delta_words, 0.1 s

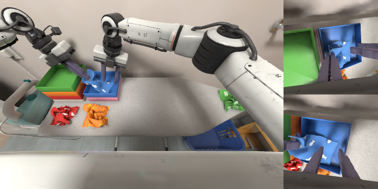R -170 367 353, -32 95 0, 95 32 1, 45. L -288 351 354, 39 92 -1, 92 -39 0, 3. Base. Head 0 55. Camera 1345, 0 82 57, 100 0 0

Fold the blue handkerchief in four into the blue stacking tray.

R right 1 up 9 tipaway 0 L tipaway 0 close 3 B500500500 E500500
